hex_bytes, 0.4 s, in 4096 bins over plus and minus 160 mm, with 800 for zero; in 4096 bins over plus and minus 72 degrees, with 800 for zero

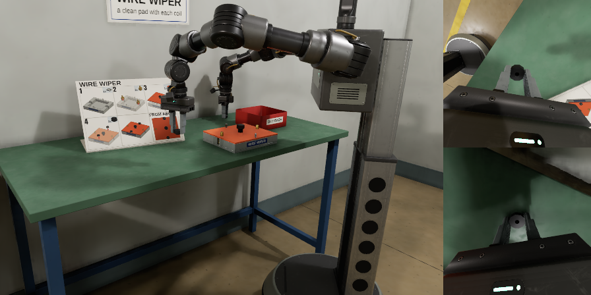R 30 465 2028, 0 100 0, 31 0 95, 29. L -148 344 1254, 0 100 0, -92 0 40, 27. Base. Camera 481, 1 31 95, 100 -2 0

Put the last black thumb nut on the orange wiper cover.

800804772800800800FFF7A27CB7FC8018007D6FF6800800800
